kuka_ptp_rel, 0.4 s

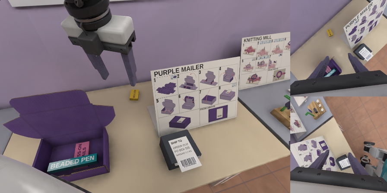R joints 139 51 -113 122 -70 83 -23, 404 -207 334, 26 -1 -97, -97 3 -26, 80. L joints 118 54 -89 122 -77 96 -110, 406 212 334, 26 0 -97, 3 -100 1, 80. Torso joints 379. Base. Camera 145 29 570, 65 25 -71, 36 -93 0

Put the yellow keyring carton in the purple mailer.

R: PTP_REL {A1 -0.06, A2 -0.09, A3 -0.01, A4 -0.10, A5 0.00, A6 -0.02, A7 -0.03}
L: PTP_REL {A1 -1.28, A2 0.02, A3 -0.80, A4 -1.15, A5 -1.29, A6 -0.66, A7 -0.34}
L: GRIP(87.9)
